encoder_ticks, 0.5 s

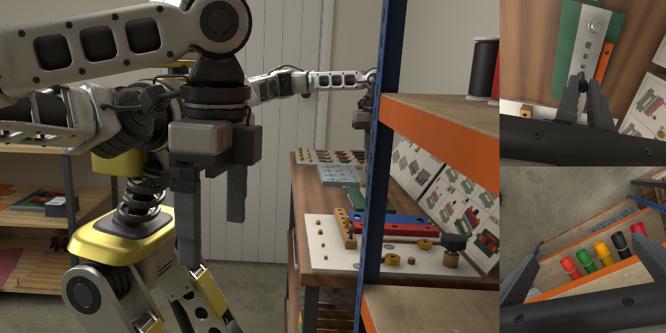R joints 28 103 -7 121 -69 102 -151, 291 -391 221, 0 0 -100, 0 100 0, 110. L joints 121 80 -115 96 -84 94 120, 397 457 141, 1 0 -100, 97 25 0, 11. Torso joints 343. Base. Camera 464 -788 399, -31 92 -24, 94 33 2
2361,3221,1972,3425,1267,3205,334,110,3421,2959,739,3140,1087,3122,3410,11,343,0,0,2048

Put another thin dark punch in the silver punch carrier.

2361,3221,1972,3425,1267,3205,334,110,3404,2965,733,3145,1076,3097,3415,0,343,0,0,2048
